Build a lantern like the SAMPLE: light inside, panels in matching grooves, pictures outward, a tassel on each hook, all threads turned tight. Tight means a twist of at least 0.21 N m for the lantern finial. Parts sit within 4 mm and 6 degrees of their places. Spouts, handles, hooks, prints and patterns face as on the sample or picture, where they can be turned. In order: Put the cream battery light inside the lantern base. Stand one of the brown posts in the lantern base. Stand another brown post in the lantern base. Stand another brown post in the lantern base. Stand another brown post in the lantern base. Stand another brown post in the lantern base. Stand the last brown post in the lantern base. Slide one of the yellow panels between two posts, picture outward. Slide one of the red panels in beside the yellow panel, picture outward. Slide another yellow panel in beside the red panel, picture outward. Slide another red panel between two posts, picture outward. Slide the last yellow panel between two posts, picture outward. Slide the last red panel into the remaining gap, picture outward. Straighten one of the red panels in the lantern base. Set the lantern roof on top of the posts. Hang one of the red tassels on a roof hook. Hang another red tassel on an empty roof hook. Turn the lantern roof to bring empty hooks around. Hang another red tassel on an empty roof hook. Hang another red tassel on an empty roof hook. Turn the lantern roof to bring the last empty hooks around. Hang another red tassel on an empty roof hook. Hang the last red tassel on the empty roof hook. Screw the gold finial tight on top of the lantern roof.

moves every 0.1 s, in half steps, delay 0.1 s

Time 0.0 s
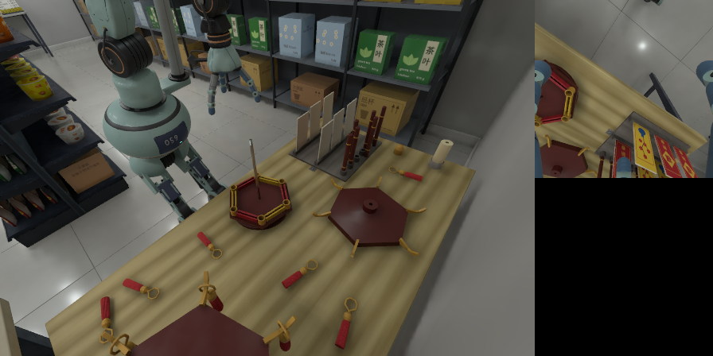C544 R467582424500600500559500581142t500418647i571541647m429541647e403465449

hold
R500494500
R502480498e500480500
R502462498e502460500
R504450497e500450500
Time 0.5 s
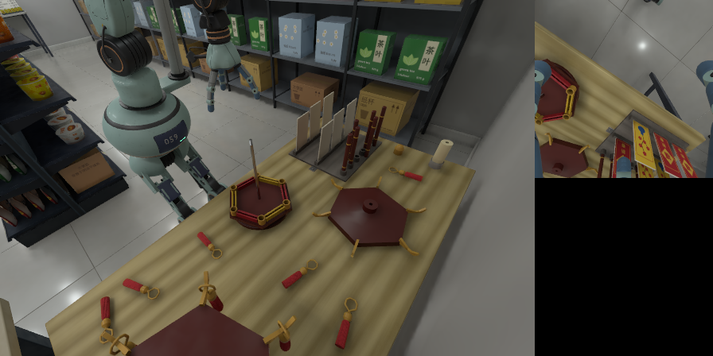C544 R467577424500600499559500581142t500418647i571541647m429541647e403461449

R504448497500500500500e498450502
R502454500e502452500
R500460500e506452499
R500468500500500500500e510454497
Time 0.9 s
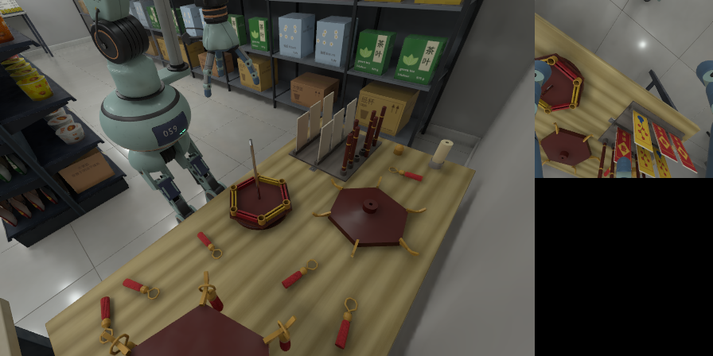C544 R467567423500600499559500581142t500418647i571541647m429541647e403451450

R498480502e516456496
R494498503
R496506503
R495504505500500502500
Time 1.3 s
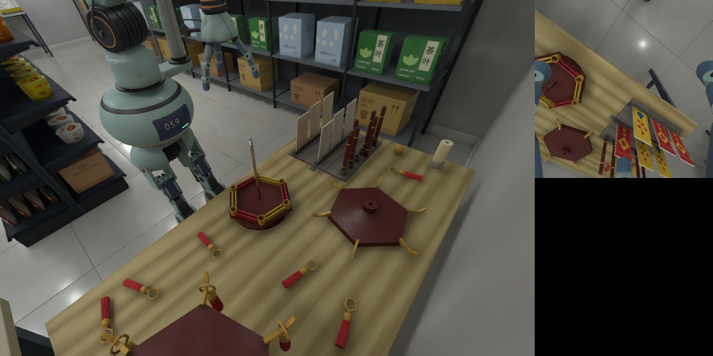C544 R467565423500600500559500581142t500418647i571541647m429541647e406445449

R496494503500500500500
hold
B501501500
B506504500
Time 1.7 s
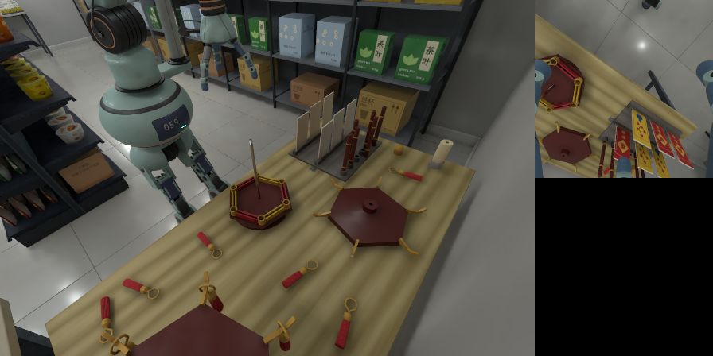C544 R467565423500600500559500581142t500418647i571541647m429541647e406445449

B514508500
B522514500
R506500499 B530520501
B537524501
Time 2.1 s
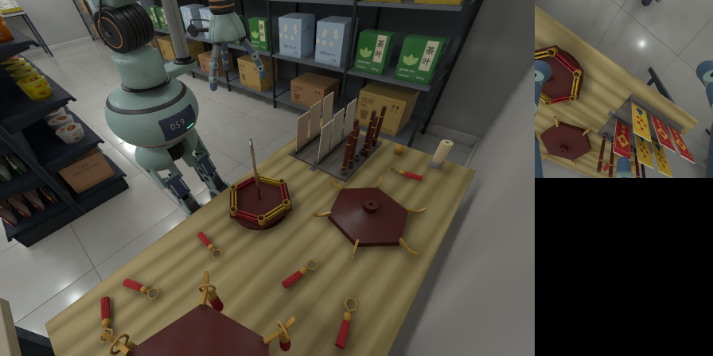C544 R477565423500600500559500581142t500418647i571541647m429541647e416445448

B543528501
B547531501
B552533501
B555535501
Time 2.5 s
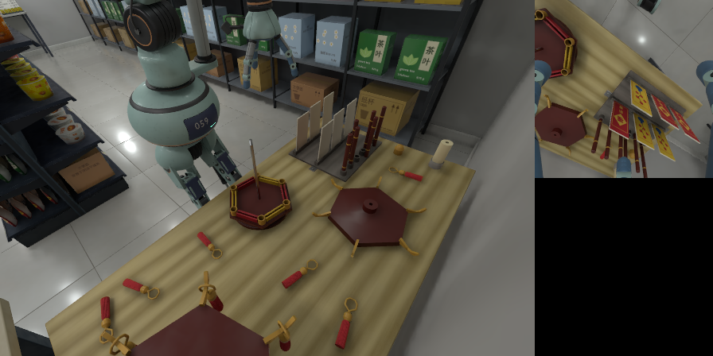C544 R501564422500600500559500581142t500418647i571541647m429541647e441445447

B555536501
B555536501
B552534501
B550532501
